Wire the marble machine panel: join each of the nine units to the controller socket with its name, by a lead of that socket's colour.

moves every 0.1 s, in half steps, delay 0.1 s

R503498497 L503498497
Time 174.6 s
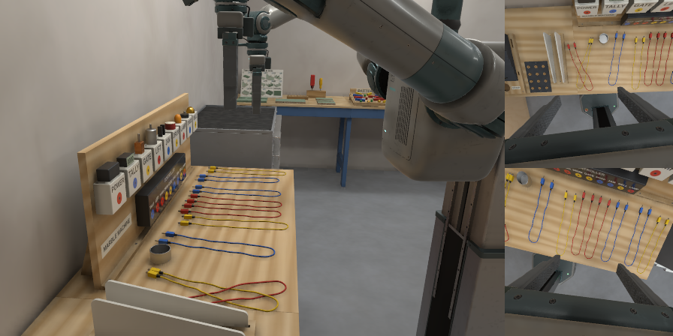C518 R503560581500600500498500600128e570467627 L489536461500600500498500600128e514481381

L502498484
L499498466
L496498437
L496500409
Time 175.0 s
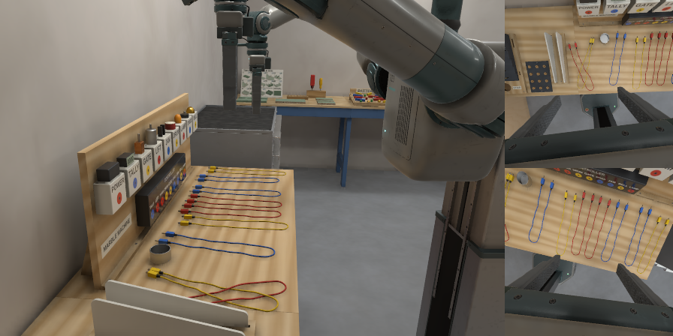C518 R503560581500600500498500600128e570467627 L489536459500600500498500600128e514481379

L494500388e539524415
L493500376e546524410
L493498376
L493498380
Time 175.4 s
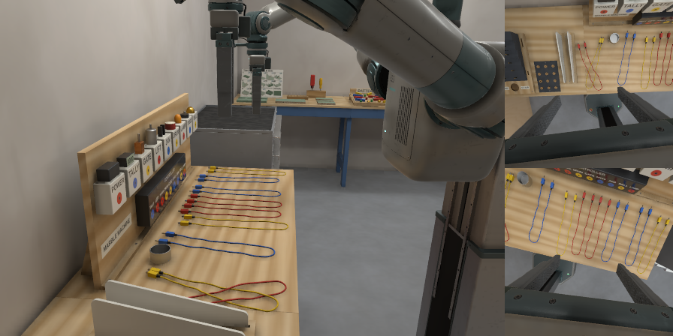C518 R503560581500600500498500600128e570467627 L487536442500600500498500600128e520485367

L496498398
L495498418
L497498445
R503498501
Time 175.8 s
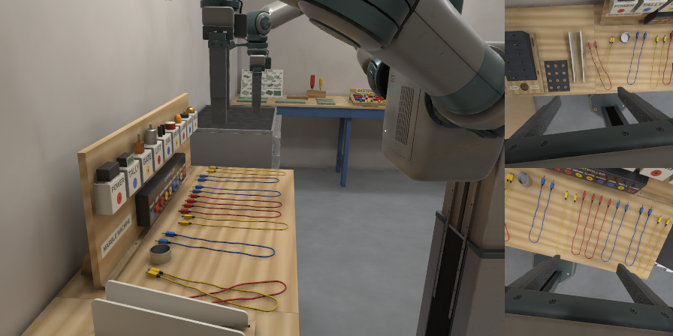C518 R503560581500600500498500600128e570467627 L486536426500600501498499600128e527489355

hold
R503498501
hold
hold
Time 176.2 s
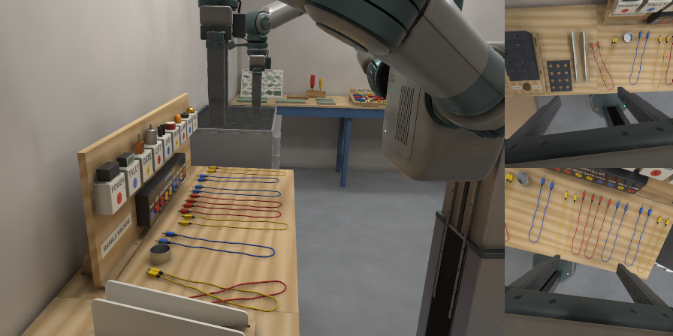C518 R503560581500600500498500600128e570467627 L486536424500600500498500600128e528490353

hold
hold
L506498498
hold
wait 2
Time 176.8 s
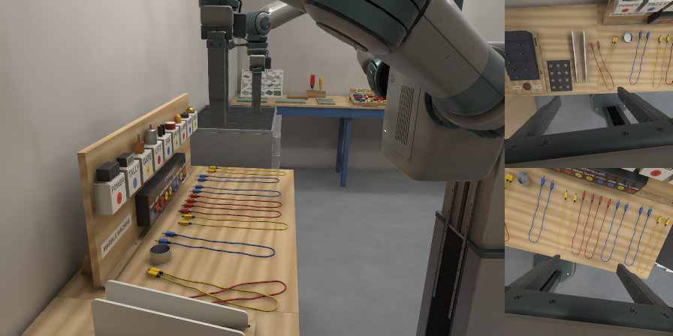C518 R503560581500600500498500600128e570467627 L486536424500600500498500600128e528490353

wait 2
R503498501
R504500505501502502500
R507502512501504502500
R507504519501508502500
R510506526500512504500 L504498499
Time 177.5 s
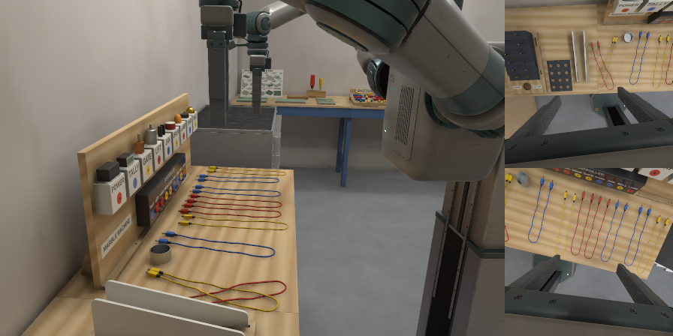C518 R503561582500600500499500600128e571467628 L486536424500600500498500600128e528490353

R513508533500514504500
R516512539499516507500
R517516543499518507500e538542534
R520522544499520507500e539550538
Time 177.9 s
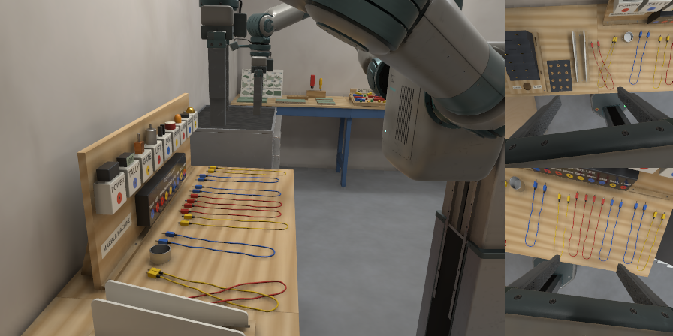C518 R505562587497600500506500600128e576471631 L486536424500600500498500600128e528490353

R522528545499522507500e542558539
R522534543497524508500e542564539
R522538539497524508500e542572539
R520544533495524509500e539580538
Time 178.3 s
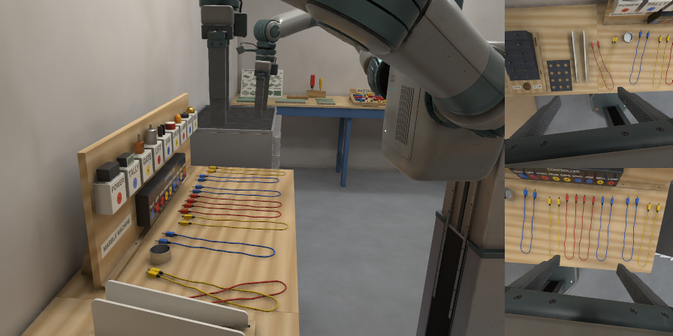C518 R508566594493600499517502598128e583480638 L486536424500600500498500600128e528490353

R519552525494524507500e535590538
R514558514492524507500e528602536
R510562503490524508500e522608532
R503566490491522510500e514614529
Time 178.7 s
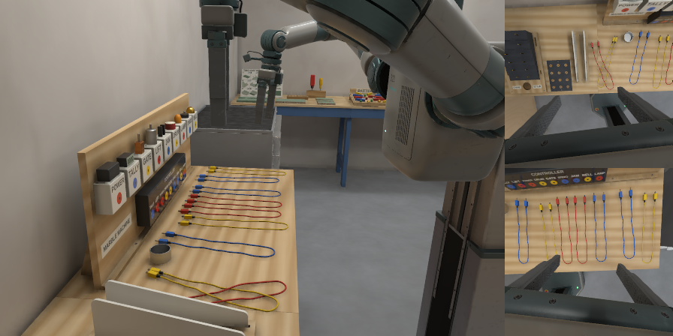C518 R510574599489599496530507595128e590494645 L486536424500600500498500600128e528490353

R497568475489520511500e503620523
R489566461489516511500e490630519
R480564445487514512500e475634512
R472560430487512512500e462642507
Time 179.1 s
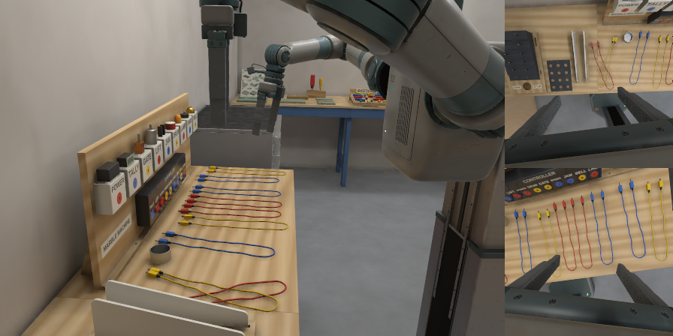C518 R510585596483598492540515590128e592512649 L486535424500600500498500600128e528490353

R464556415488510513500e444640495
R458546401487506516500e436634487
R450534387488504518500e419626476
R448524376488502518500e407612468
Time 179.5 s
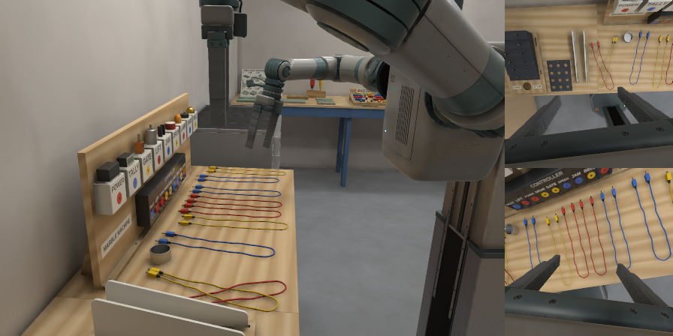C518 R504595585475596486545524586128e585533649 L486536424500600500498500600128e528490353

R445512369489498520500e397598459
R445504365490496519500e388584452
R446494366493494520500e383570446
R449488369497492520500e379556441
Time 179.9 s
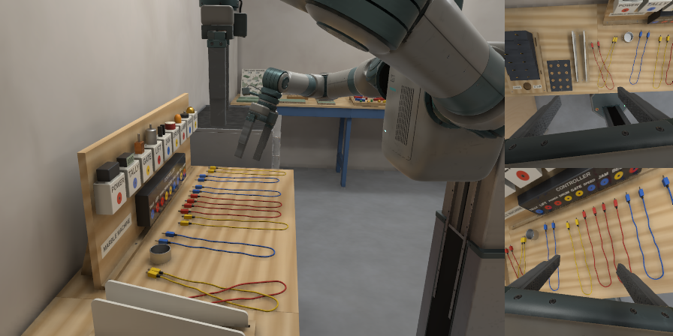C518 R495598565466592481542533585128e571550644 L486535424500600500498500600128e528490353

R451484379502490521500e379542436
R455482389506486521500e382528433
R457482403513486521500e386514432
R457482416520486522500e389502433
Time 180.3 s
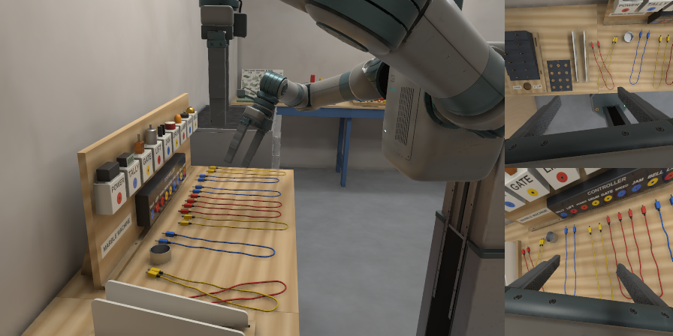C518 R487597545457588479534537586128e551557634 L486536424500600500498500600128e528490353

R459482430524486523500e396494430
R462482442528486521500e401482432
R462480453530486520500e411478435
R463478461530488520500e419472438
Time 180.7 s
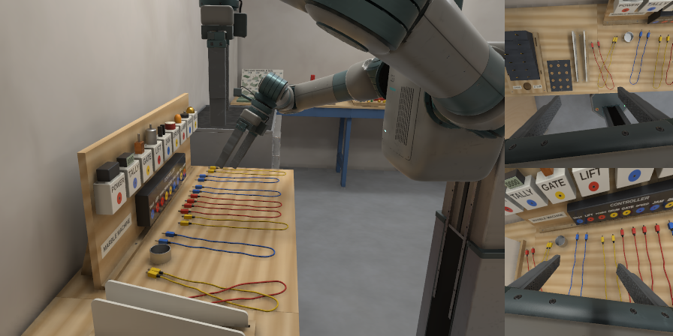C518 R480594533449585485523530593128e535557623 L486536423500600500498500600128e528490353

R466474469531490522500e427470441
R468472474528492521500e436470442
R472472479527492519500e444466452
R475474482525494518500e452470455
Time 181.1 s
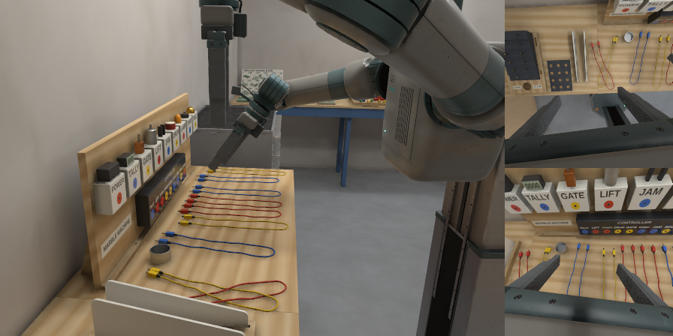C518 R474591527440580496514516598128e522552613 L486536423500600500498500600128e528490353

R480474487522494517500e460472460
R484476487519496514500e466476469
R487478490513496512500e475482471
R491484493510498509500e481484480
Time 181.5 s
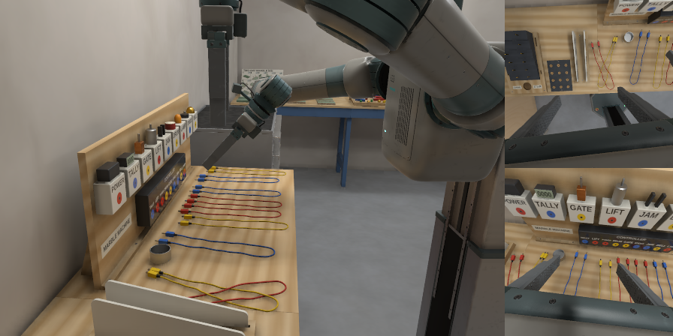C518 R470587525433574503510505599128e515548606 L486536423500600500498500600128e528490353

R496488495507498506500
R499494498
hold
hold
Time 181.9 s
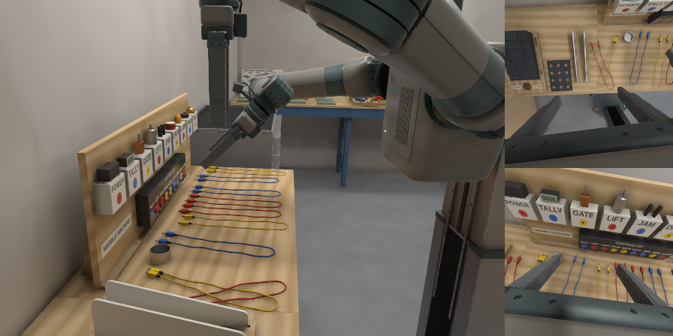C518 R469585524430571506509500600128e513545604 L486536423500600500498500600128e528490353

hold
hold
hold
R504496500
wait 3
R491520499500502500460
R478546498500504500460
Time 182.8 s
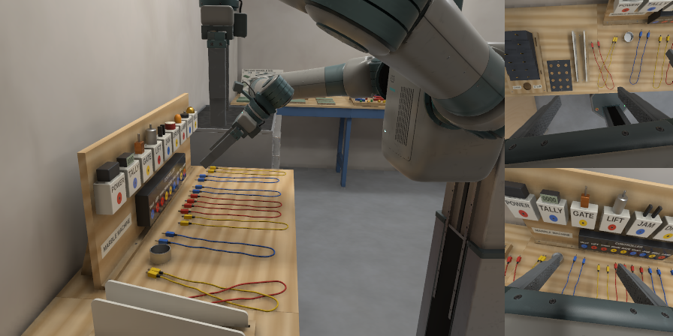C518 R469585524430571506509500600128e513545604 L486536423500600500498500600128e528490353

R461580499500508500460
R449604497500510500460e504558483
R440620496500510500460e504562479
R438628495501510502471e504564473
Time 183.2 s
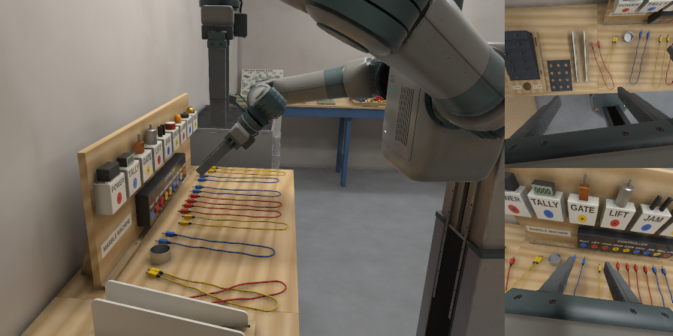C518 R464595523430571508512500599053e513551602 L486536423500600500498500600128e528490353

R436632496501510502500e504568468
R436632496501510502500e503568464
R438632497500510500500e502562462
R444624499
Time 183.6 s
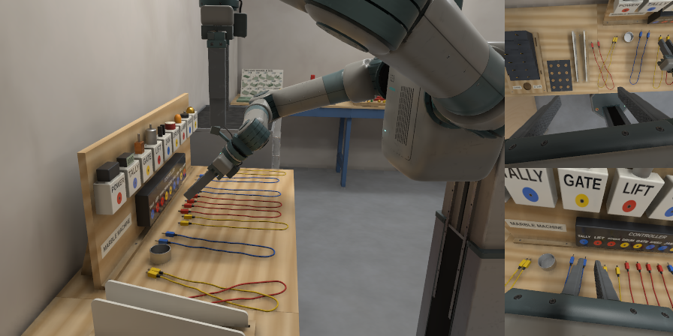C518 R453615523431571513518500598024e513562597 L486536423500600500498500600128e528490353

R457606500498504501500
R470582501
R483548500
hold
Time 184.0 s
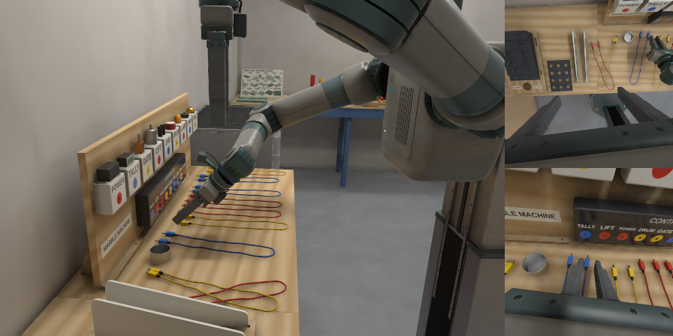C518 R445634522431571515521500598024e514570592 L486536423500600500498500600128e528490353

hold
hold
hold
R493516503
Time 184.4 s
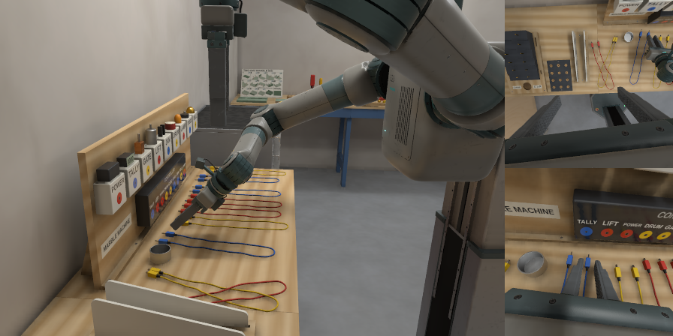C518 R444637522431571515521500598024e515572592 L486536423500600500498500600128e528490353

R483532505e497510486
R478544505e498514484
R480542504
R488528503
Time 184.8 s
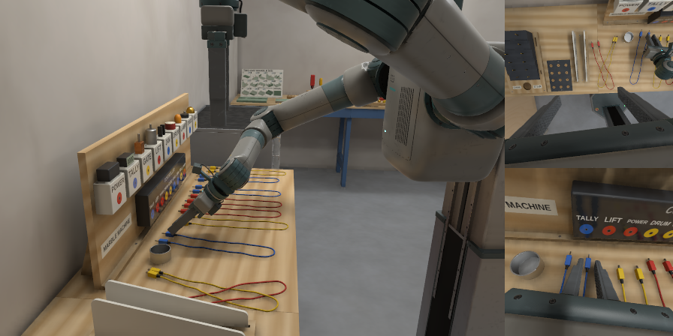C518 R441642523431571515521500598024e515573591 L486536423500600500498500600128e528490353

R496514501
hold
hold
hold
R503500501500502500476
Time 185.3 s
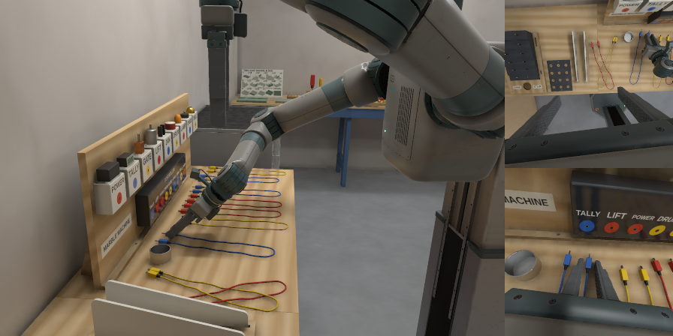C518 R440644523431571515521500598024e515574590 L486536423500600500498500600128e528490353

hold
hold
R500500500500500500500
hold
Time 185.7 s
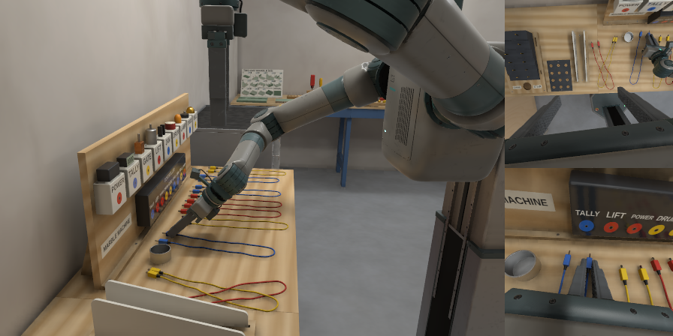C518 R440644523431571516522500598012e515575590 L486536423500600500498500600128e528490353

hold
R511480500
R521458498500498500500
R533426497500494500500e496468523
R543404494500490500500e495454530
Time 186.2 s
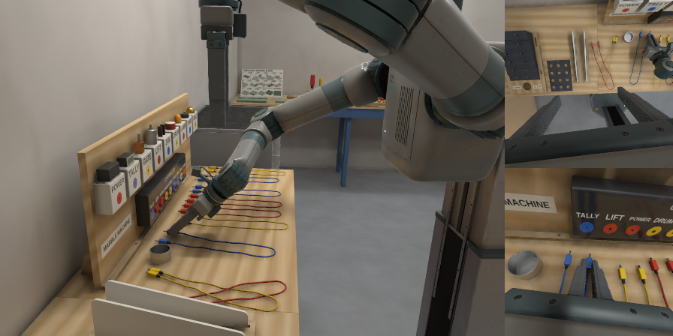C518 R442641523431571515521500598012e515574590 L486536423500600500498500600128e528490353

R542396492500484500500e496446538
R536410492500480500500e499448539
R517450495500482500500
R501492497
